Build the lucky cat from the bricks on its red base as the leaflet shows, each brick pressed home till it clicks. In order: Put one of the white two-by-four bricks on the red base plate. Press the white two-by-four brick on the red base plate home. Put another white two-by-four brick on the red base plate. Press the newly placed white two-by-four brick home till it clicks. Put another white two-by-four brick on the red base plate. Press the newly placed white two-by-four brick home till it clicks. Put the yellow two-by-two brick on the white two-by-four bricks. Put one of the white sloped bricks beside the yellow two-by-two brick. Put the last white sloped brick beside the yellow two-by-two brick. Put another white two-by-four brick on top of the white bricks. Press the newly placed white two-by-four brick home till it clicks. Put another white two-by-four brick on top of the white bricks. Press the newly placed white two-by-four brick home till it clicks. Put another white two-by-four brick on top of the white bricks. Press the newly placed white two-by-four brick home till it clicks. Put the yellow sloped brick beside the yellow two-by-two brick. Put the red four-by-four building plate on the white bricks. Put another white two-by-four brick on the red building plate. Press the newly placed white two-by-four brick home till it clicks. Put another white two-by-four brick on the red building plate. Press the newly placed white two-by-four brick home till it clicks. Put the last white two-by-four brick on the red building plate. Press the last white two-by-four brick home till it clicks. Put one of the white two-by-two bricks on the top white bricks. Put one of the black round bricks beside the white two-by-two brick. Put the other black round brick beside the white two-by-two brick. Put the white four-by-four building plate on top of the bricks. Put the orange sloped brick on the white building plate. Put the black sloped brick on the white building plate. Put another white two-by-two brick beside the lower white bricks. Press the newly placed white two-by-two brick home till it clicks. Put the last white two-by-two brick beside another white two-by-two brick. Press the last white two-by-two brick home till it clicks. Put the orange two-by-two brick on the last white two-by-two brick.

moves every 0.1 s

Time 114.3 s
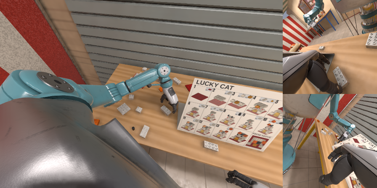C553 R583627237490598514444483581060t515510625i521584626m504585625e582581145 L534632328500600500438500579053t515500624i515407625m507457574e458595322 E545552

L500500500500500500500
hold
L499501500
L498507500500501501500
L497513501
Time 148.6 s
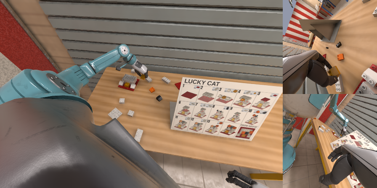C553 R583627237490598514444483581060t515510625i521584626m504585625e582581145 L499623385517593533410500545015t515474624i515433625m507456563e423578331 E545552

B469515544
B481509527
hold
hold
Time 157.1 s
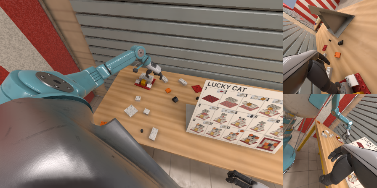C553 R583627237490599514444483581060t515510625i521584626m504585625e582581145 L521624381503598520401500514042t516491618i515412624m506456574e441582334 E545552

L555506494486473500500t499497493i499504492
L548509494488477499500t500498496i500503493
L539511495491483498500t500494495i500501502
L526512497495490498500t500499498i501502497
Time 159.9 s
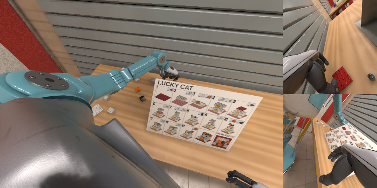C553 R583627237490598514444483581060t515510625i521584626m504585625e582581145 L545630377500600500403500477034t516487610i515419611m506456574e464584331 E545552

L500501500
L499509500500498500500
L498519500500497500500
L497525500500497500500
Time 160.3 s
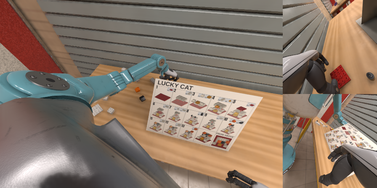C553 R583627237490598514444483581060t515510625i521584626m504585625e582581145 L544636377500600500403500474034t516487610i515419611m506456574e464585330 E545552

L498526501500497500500
L500524500
L500519500
L500510500
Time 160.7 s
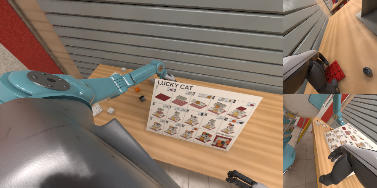C553 R583627237490598514444483581060t515510625i521584626m504585625e582581145 L544645377500600500404500472034t516487610i515419611m506456574e465588328 E545552

L500503500
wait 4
L499500500
hold
hold
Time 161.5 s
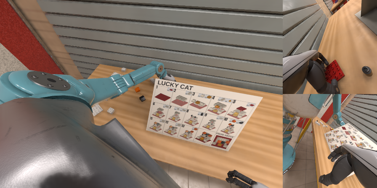C553 R583627237490598514444483581060t515510625i521584626m504585625e582581145 L544645377500600500404500472034t516487610i515419611m506456574e465588328 E545552

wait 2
L501500500
L501502501
L501503500
L500503500
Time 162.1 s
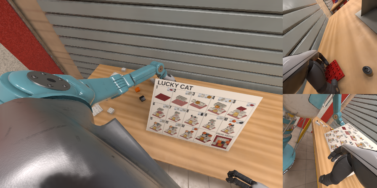C553 R583627237490598514444483581060t515510625i521584626m504585625e582581145 L544646377500600500404500472034t516487610i515419611m506456574e466588328 E545552

hold
hold
Lt500498497i501503497
Lt501492496i502509496
Lt500493498i500501500
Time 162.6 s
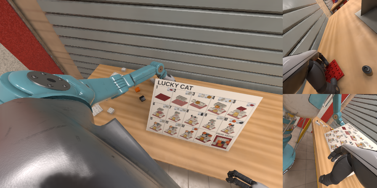C553 R583627237490598514444483581060t515510625i521584626m504585625e582581145 L544646378500600500404500472030t516485608i516422609m506456574e466588328 E545552

Lt500497499i500503499m500500499
Lt500494499i501506498m500500497
Lt500493499i501510496
Lm500500497
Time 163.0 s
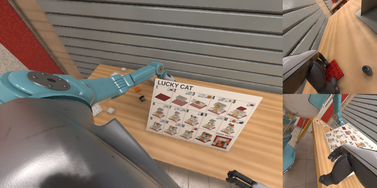C553 R583627237490598514444483581060t515510625i521584626m504585625e582581145 L544646378500600500404500472030t516484608i516422609m506456572e466588328 E545552

L500498500m500500497
L500496500i501508498m500500497
Lm500500497
Lm500500497
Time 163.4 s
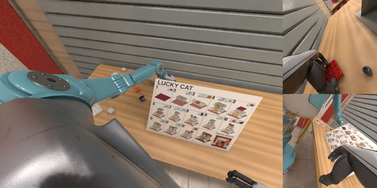C553 R583627237490598514444483581060t515510625i521584626m504585625e582581145 L544645378500600500404500472030t516484608i516422608m506456568e466588328 E545552

hold
Lm501500497
Lt500494499i501506499m500500498
L500501500t500498500i500502500m500500501
L501502500t500501501i500500501
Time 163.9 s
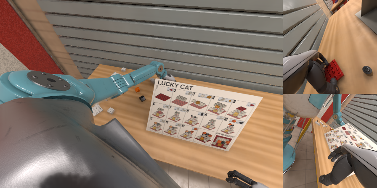C553 R583627237490598514444483581060t515510625i521584626m504585625e582581145 L544645378500600500404500472030t516484609i516422609m506456566e466588328 E545552

Lt500502502i500499502
L500499499
L500494499i500498502m500500502
L500488500m500500504
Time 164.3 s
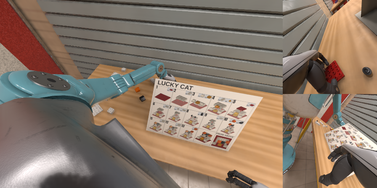C553 R583627237490598514444483581060t515510625i521584626m504585625e582581145 L544644377500600500404500472033t516486610i516420611m506456568e466588328 E545552

L500481501500501500500t500501500m500500505
L499477500500503500500m500500505
L499482500500503500500
L500489500500503500500
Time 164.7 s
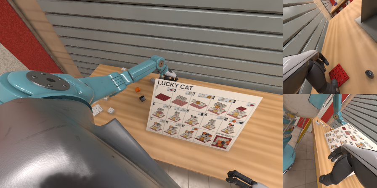C553 R583627237490598514444483581060t515510625i521584626m504585625e582581145 L544636377500600500403500476034t516487610i516420612m506456574e464586330 E545552

Lm500500501
hold
hold
L500505501500496500500
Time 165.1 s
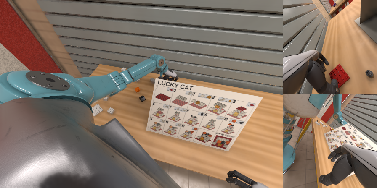C553 R583627237490598514444483581060t515510625i521584626m504585625e582581145 L544635378500600500403500476034t516487610i516420612m506456574e464586330 E545552

L500511502500493500500
L500516501499494500500
L500518500
L500517500
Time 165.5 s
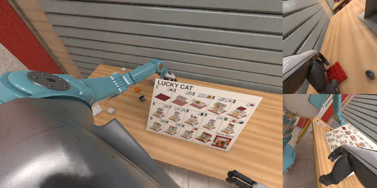C553 R583627237490598514444483581060t515510625i521584626m504585625e582581145 L544642378500600499405500470034t516487610i516420612m506456574e465587329 E545552

L500513500
L500507500
hold
hold
hold
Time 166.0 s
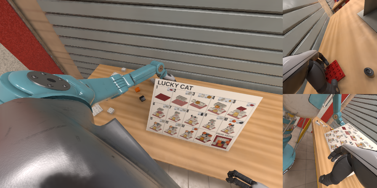C553 R583627237490598514444483581060t515510625i521584626m504585625e582581145 L544645378500600499405500470034t516487610i516420612m506456574e466588328 E545552

L500500500501500500500
hold
L500502500
L500504500
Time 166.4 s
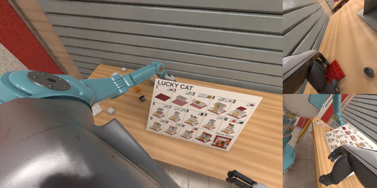C553 R583627237490598514444483581060t515510625i521584626m504585625e582581145 L544645378500600500405500470034t516487610i516420612m506456574e466588328 E545552

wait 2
Li499499500
L500501500
Lt500497497i500502496
L500501500t500497498i501508496
Lt499500500i500501500
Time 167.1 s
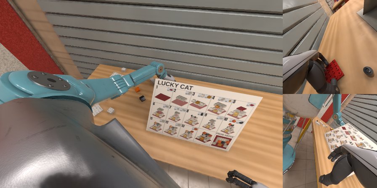C553 R583627237490598514444483581060t515510625i521584626m504585625e582581145 L544646378500600500405500470031t516485608i516422608m506456574e466588328 E545552

Lt500496499i500503499m500500499
Lt501493498i501505498m500500497
Lt501491498i501508497
Lm500500497
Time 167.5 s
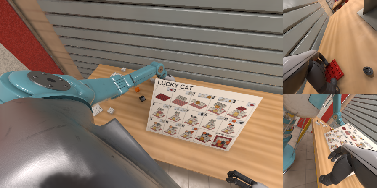C553 R583627237490598514444483581060t515510625i521584626m504585625e582581145 L544646378500600500405500470030t516485608i516422608m506456572e466588328 E545552

L500498500i501508498m500500497
L500496500m500500497
Lm500500497
L500499500m500500497
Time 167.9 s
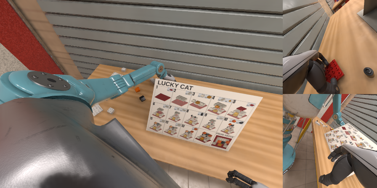C553 R583627237490598514444483581060t515510625i521584626m504585625e582581145 L544645378500600500405500470030t516484608i516422609m506456568e466588328 E545552

hold
Lm500500497
Lt500494499i501506499
L500501500t500498500i500502500m500500501
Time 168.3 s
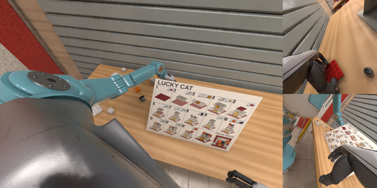C553 R583627237490598514444483581060t515510625i521584626m504585625e582581145 L544645378500600500405500470030t516484608i516422609m506456565e466588328 E545552

L500502500t500501501i500500501
Lt500502502i500499502
L500500500
L500494500i500498502m500500502
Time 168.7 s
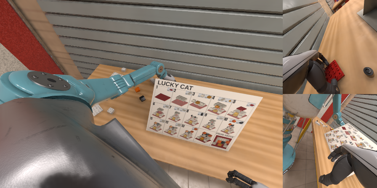C553 R583627237490598514444483581060t515510625i521584626m504585625e582581145 L544645378500600500405500470032t516486610i516421611m506456567e466588328 E545552

L500487500m500500504
L500481500500501500500m500500505
L500478500500503500500i500499500m500500505
L500482500500503500500
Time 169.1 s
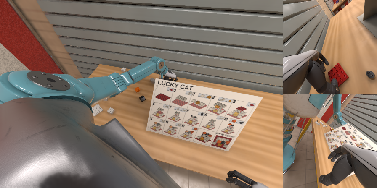C553 R583627237490598514444483581060t515510625i521584626m504585625e582581145 L544637378500600501404500472033t516487610i516420611m506456573e464587329 E545552

L500489499500503500500m500500502
Lt499501500
hold
hold
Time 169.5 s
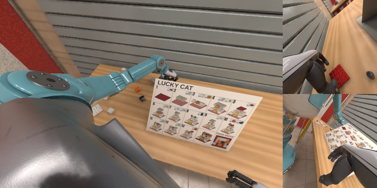C553 R583627237490598514444483581060t515510625i521584626m504585625e582581145 L544635378500600500403500474034t515487610i516419611m506456574e464586330 E545552

L500505502499496500500
L499510503499492500500
L499515502499493500500
L499518500
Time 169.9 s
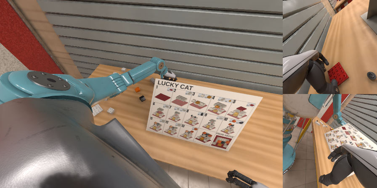C553 R583627237490598514444483581060t515510625i521584626m504585625e582581145 L544640378500600499406500466034t515487610i516419611m506456574e464587329 E545552

L500517500500499500500
L500514500
L500508500
hold
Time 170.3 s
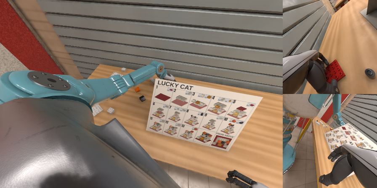C553 R583627237490598514444483581060t515510625i521584626m504585625e582581145 L544645378500600499406500466034t515487610i516419611m506456574e465588328 E545552

hold
L501499500501500500500
hold
L501502500
L500504500
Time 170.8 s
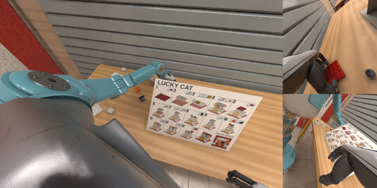C553 R583627237490598514444483581060t515510625i521584626m504585625e582581145 L544645378500600500406500466034t515487610i516419611m506456574e466588327 E545552

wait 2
L500501500
hold
Lt501497496i500502496
Lt502492496i501508496
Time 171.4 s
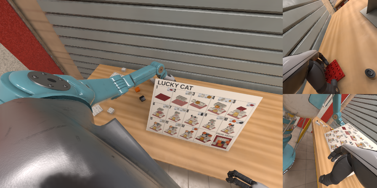C553 R583627237490598514444483581060t515510625i521584626m504585625e582581145 L544646378500600500406500466032t516486609i516421609m506456574e466588327 E545552

Lt501493498i500501500
Lt500497500i500503499m500500499
Lt500495500i501506498m500500497
Lt500494498i501509496
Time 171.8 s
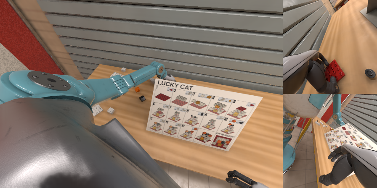C553 R583627237490598514444483581060t515510625i521584626m504585625e582581145 L544646378500600500406500466024t516480607i516426608m506456572e466588327 E545552

Li501507497m500500497
L500498500t501493497i501506498m500500497
L500496500i501504499m500500497
Lt501502501i500500502m500500504
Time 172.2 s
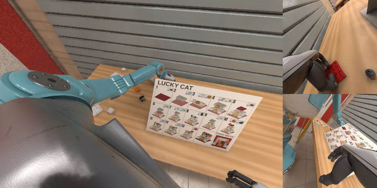C553 R583627237490598514444483581060t515510625i521584626m504585625e582581145 L544645378500600500406500466013t517473604i518433605m506456569e466588327 E545552

hold
Lt500503502i499497502m500500505
L500500500t499502501i499497501
L500501500t499506500i499492500
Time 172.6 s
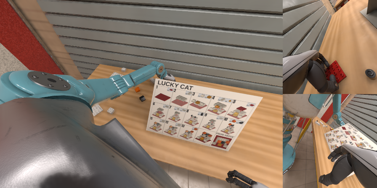C553 R583627237490598514444483581060t515510625i521584626m504585625e582581145 L544645378500600500406500466018t517477607i517430608m506456574e466588327 E545552

L500502499t498510503i498489503
Lt499510503
Lt499506503i499495503
L500496500
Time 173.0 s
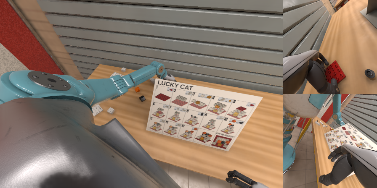C553 R583627237490598514444483581060t515510625i521584626m504585625e582581145 L544645378500600500406500466033t515486609i515419611m506456574e466588327 E545552

L500491500t500502501
L500483500500501500500
L500477500500503500500
L499480500500503500500t499500500
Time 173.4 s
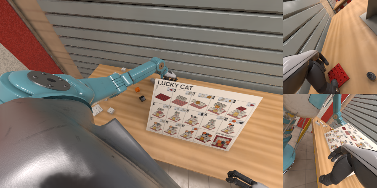C553 R583627237490598514444483581060t515510625i521584626m504585625e582581145 L544637378500600500405500468035t516488610i515419611m506456574e464587329 E545552

L499487499500503500500
L500494499
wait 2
Lt501500500
hold
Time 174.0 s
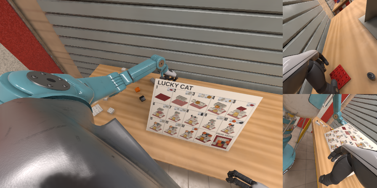C553 R583627237490598514444483581060t515510625i521584626m504585625e582581145 L544635378500600500405500470034t515487610i515419611m506456574e463586330 E545552

hold
L501500500
hold
hold
L498506500500496500500
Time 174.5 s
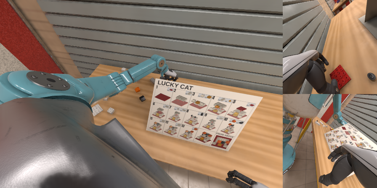C553 R583627237490598514444483581060t515510625i521584626m504585625e582581145 L544635378500600500405500469034t515487610i515419611m506456574e464586330 E545552

L496511500500493500500
L497516500500494500500
L499517500500496500500
L500517500
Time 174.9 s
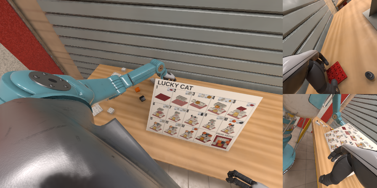C553 R583627237490598514444483581060t515510625i521584626m504585625e582581145 L543642378500600500408500462034t515487610i515419611m506456574e463589328 E545552

L500513500
L499508500
hold
L500500500
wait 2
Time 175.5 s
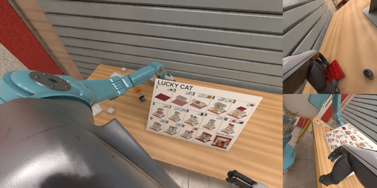C553 R583627237490598514444483581060t515510625i521584626m504585625e582581145 L543645378500600500408500462034t515487610i515419611m506456574e464589327 E545552

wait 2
L501500501500501500500
L501502501
L500504500
hold
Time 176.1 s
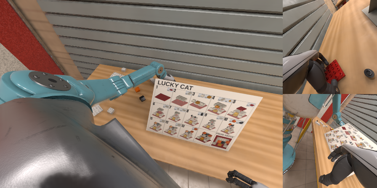C553 R583627237490598514444483581060t515510625i521584626m504585625e582581145 L543646378500600500407500463034t515487610i515419611m506456574e464589327 E545552

hold
L500501500
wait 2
Lt501495497
Lt501489496
L500501500t500498500i501503499
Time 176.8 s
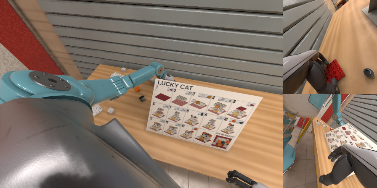C553 R583627237490598514444483581060t515510625i521584626m504585625e582581145 L543646378500600500407500463032t516484608i515419611m506456574e465589327 E545552

Lt499498502i501506499m500500498
L500500500i501508499m500500497
L500498500t500496499i501507498
L500497500t500495498m500500497
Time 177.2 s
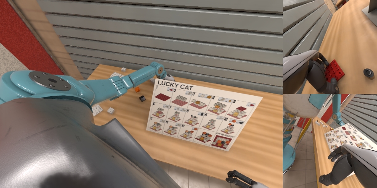C553 R583627237490598514444483581060t515510625i521584626m504585625e582581145 L543646378500600500407500463029t515484610i516423610m506456572e464589327 E545552

Li501504498m500500497
Lt501495498i501505498m500500497
Lt501494499i501506498m500500497
Lt501493499i501507498m500500497
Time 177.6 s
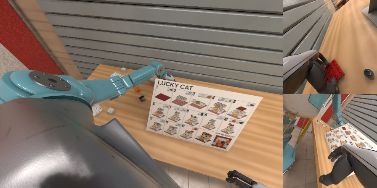C553 R583627237490598514444483581060t515510625i521584626m504585625e582581145 L543645378500600500407500463029t516484609i516423609m506456568e464589327 E545552

L500495500m500500497
L500485500
L492478502500497500500m500500497
L479475505500492500500
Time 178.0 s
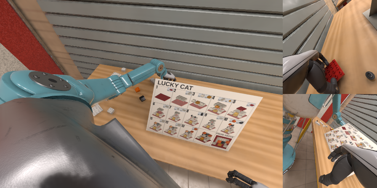C553 R583627237490598514444483581060t515510625i521584626m504585625e582581145 L542640378500600500408500461029t516484609i516423609m506456565e462589328 E545552

L465478507499483500500
L454483509499472500500m500499499
L449488511500465500500
L448490511500462500500
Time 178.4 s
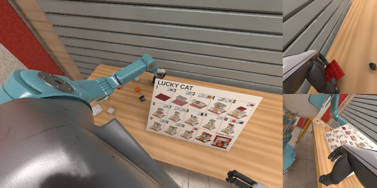C553 R583627237490598514444483581060t515510625i521584626m504585625e582581145 L524632382500600500428500431029t516484609i516423609m506456563e446591326 E545552

L450492511500462500500
L451493511500462501500
L451493511500461501500
L452493510500461501500
